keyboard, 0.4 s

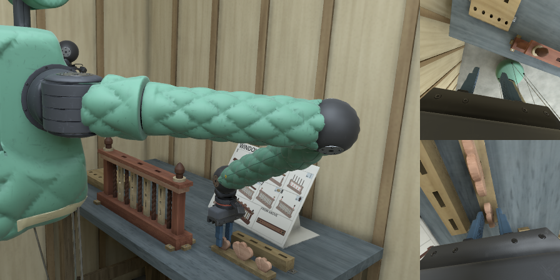R 73 624 1271, 0 100 0, -74 0 -67, 28. L -562 274 1727, 0 100 0, 76 0 -65, 47. Base. Camera 666, 1 22 97, 100 -5 0

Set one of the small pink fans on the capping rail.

R> d1 r1 x28
